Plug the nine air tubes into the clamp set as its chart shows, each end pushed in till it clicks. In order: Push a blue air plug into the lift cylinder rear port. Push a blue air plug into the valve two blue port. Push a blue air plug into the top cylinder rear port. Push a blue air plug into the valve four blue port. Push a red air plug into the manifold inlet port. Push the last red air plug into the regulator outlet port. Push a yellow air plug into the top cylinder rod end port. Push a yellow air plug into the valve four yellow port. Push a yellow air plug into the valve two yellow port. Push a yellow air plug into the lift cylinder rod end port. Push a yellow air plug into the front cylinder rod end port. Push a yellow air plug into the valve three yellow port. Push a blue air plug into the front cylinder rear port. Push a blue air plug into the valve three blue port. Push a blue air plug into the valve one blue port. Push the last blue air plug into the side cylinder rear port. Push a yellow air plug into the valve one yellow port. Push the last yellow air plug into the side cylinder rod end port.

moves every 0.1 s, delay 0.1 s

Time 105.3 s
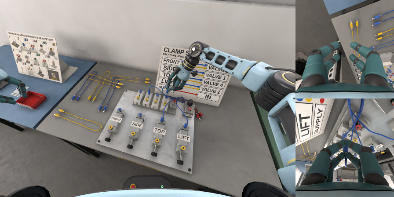C552 R534619361459591489527500404000t519497632i519508633m481510633r481494633e589560298 L362598330512599492557500582025t519520631i519480631m481480631r481520631e375552260 E499552

hold
hold
hold
hold
hold
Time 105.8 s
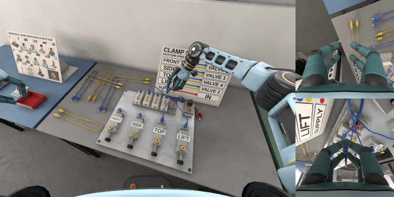C552 R534619361459591489527500404000t519497632i519508633m481510633r481494633e589560298 L362598330512599492557500582025t519520631i519480631m481480631r481520631e375552260 E499552

hold
hold
hold
hold
hold
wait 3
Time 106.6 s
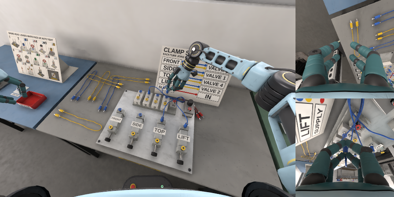C552 R534619361459591489527500404000t519497632i519508633m481510633r481494633e589560298 L362598330512599492557500582025t519520631i519480631m481480631r481520631e375552260 E499552

hold
hold
hold
hold
hold
hold
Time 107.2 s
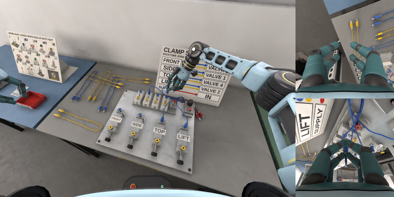C552 R534619361459591489527500404000t519497632i519508633m481510633r481494633e589560298 L362598330512599492557500582025t519520631i519480631m481480631r481520631e375552260 E499552

hold
hold
hold
hold
hold
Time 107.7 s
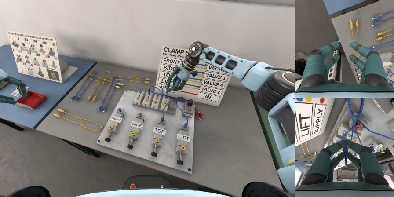C552 R534619361459591489527500404000t519497632i519508633m481510633r481494633e589560298 L362598330512599492557500582025t519520631i519480631m481480631r481520631e375552260 E499552

hold
hold
hold
hold
hold
hold
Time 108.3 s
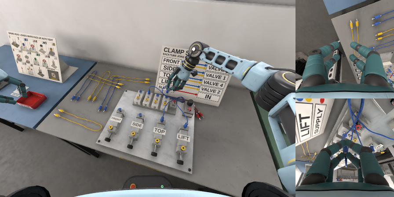C552 R534619361459591489527500404000t519497632i519508633m481510633r481494633e589560298 L362598330512599492557500582025t519520631i519480631m481480631r481520631e375552260 E499552

hold
hold
hold
hold
hold
hold
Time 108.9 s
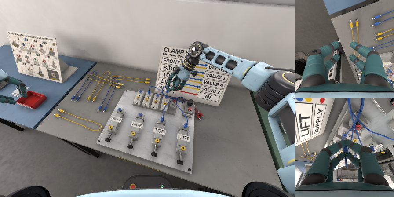C552 R534619361459591489527500404000t519497632i519508633m481510633r481494633e589560298 L362598330512599492557500582025t519520631i519480631m481480631r481520631e375552260 E499552

hold
hold
hold
hold
hold
hold
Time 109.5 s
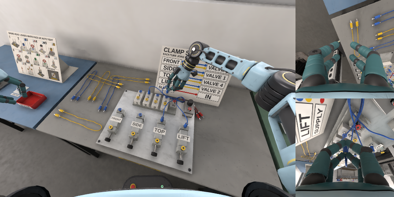C552 R534619361459591489527500404000t519497632i519508633m481510633r481494633e589560298 L362598330512599492557500582025t519520631i519480631m481480631r481520631e375552260 E499552

hold
hold
hold
hold
hold
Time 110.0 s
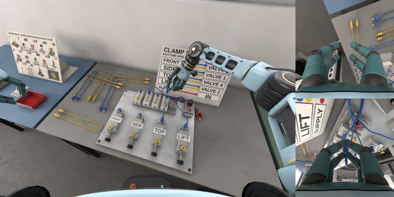C552 R534619361459591489527500404000t519497632i519508633m481510633r481494633e589560298 L362598330512599492557500582025t519520631i519480631m481480631r481520631e375552260 E499552

hold
hold
hold
hold
hold
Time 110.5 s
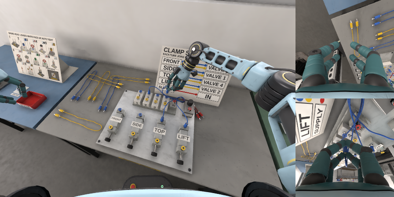C552 R534619361459591489527500404000t519497632i519508633m481510633r481494633e589560298 L362597330512599492557500582025t519520631i519480631m481480631r481520631e375552260 E499552

hold
hold
hold
hold
hold
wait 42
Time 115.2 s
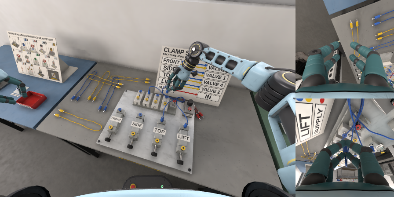C552 R534619361459591489527500404000t519497632i519508633m481510633r481494633e589560298 L362598330512599492557500582025t519520631i519480631m481480631r481520631e375552260 E499552

hold
hold
hold
hold
hold
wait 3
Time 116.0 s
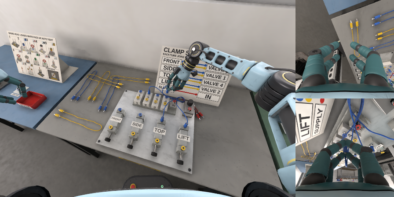C552 R534619361459591489527500404000t519497632i519508633m481510633r481494633e589560298 L362598330512599492557500582025t519520631i519480631m481480631r481520631e375552260 E499552

hold
hold
hold
hold
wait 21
R501505499
